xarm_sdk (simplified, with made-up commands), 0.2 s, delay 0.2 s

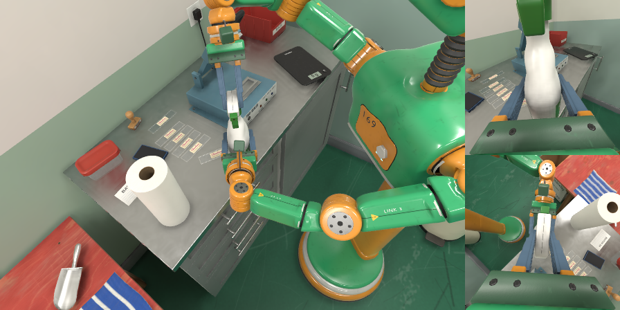R 403 -178 297, 9 48 -87, 98 -18 1, 26. L 402 -191 160, -18 -95 -25, -98 18 1, 60. Camera 459 300 746, -4 -59 -81, -97 23 -12
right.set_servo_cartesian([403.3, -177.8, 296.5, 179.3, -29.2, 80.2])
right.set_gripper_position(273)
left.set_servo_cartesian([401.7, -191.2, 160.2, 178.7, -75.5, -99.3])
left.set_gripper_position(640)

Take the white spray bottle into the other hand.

right.set_servo_cartesian([401.9, -177.5, 296.3, 179.5, -29.3, 80.1])
right.set_gripper_position(422)
left.set_servo_cartesian([401.5, -190.8, 160.4, 178.5, -75.5, -99.0])
left.set_gripper_position(535)
